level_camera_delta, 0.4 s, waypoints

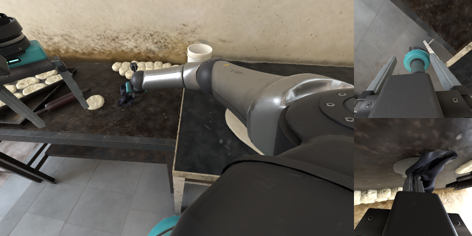R -226 460 560, -43 71 56, -90 -27 -35, 4. L -257 232 217, 0 100 0, 78 0 62, 80. Camera 1258, 0 76 65, 100 0 0

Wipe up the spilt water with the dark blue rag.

R472503473499500499496 L500500500
